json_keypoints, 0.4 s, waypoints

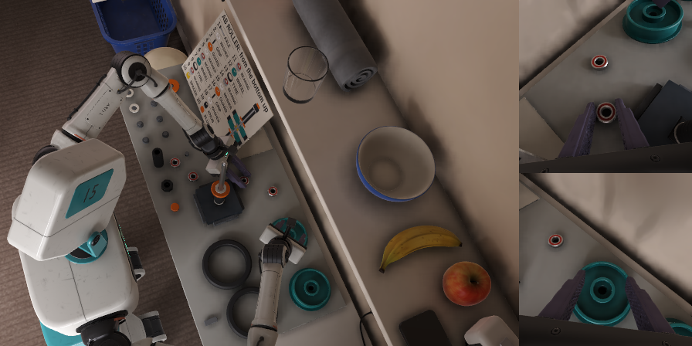R 630 -66 90, 51 34 -79, 56 -83 0, 67. L 568 168 34, 46 -41 -79, -67 -74 0, 34. Base. Camera 186 -373 1586, 26 32 -91, 92 -38 13
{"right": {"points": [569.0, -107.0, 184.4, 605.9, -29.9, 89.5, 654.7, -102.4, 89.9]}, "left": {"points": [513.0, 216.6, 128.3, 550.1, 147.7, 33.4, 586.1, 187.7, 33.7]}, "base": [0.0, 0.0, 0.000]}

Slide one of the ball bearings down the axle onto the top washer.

{"right": {"points": [569.0, -107.1, 184.5, 605.9, -30.0, 89.6, 654.8, -102.4, 89.9]}, "left": {"points": [486.5, 236.6, 265.0, 520.7, 167.5, 170.4, 552.9, 197.5, 170.4]}, "base": [-0.1, 0.0, 0.000]}
